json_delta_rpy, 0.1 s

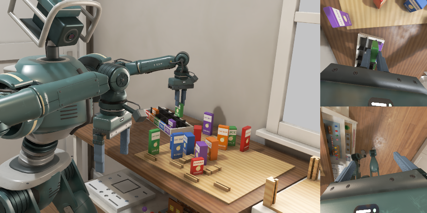R 364 -202 243, 0 0 -100, 0 -100 0, 110. L 245 626 158, 1 0 -100, -65 -76 0, 18. Base. Camera 798 -958 647, -36 88 -29, 92 39 4

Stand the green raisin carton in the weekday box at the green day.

{"left": {"position": {"x": -19.8, "y": 12.5, "z": -2.5}, "grip": 0.15}}
